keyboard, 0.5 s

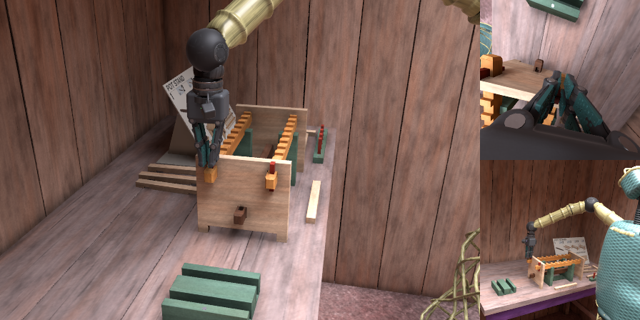R -68 402 943, -1 100 -2, -98 0 22, 9. Base. Camera 621, 0 40 92, 100 0 0

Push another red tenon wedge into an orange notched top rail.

> f12 i1 x9
